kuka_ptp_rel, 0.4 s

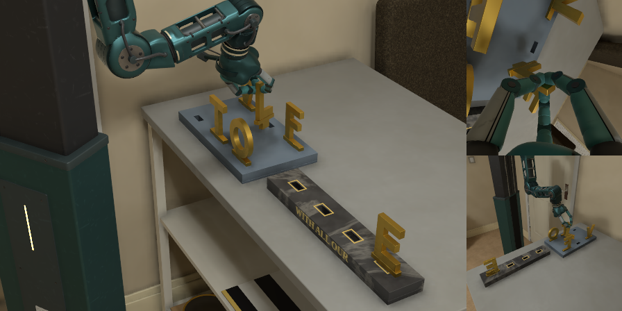R joints 33 1 103 17 -109 -4, 436 -144 162, 64 -5 -76, 65 -49 58, 4, tips 0 -5 152, 5 3 153, -17 10 151. Torso joints 833. Base. Camera -932 -859 895, 75 42 -51, 49 -87 -1

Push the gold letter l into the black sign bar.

PTP_REL {A1 1.52, A2 -5.97, A3 9.79, A4 1.62, A5 2.42, A6 24.41}
GRIP(43.2)
